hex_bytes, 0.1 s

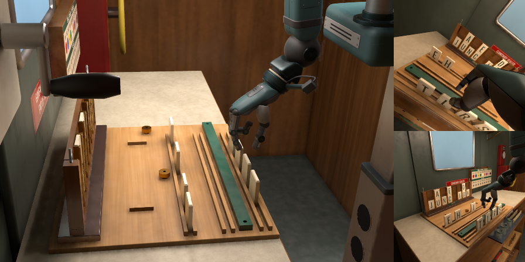R 126 484 949, 1 99 -14, -99 0 -12, 11, tips 15 28 124, 15 65 126, 7 44 75. Base. Camera 597, 1 43 90, 100 -3 0

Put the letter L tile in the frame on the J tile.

7EF802882800800800F5A800800800800800800800800800800800800
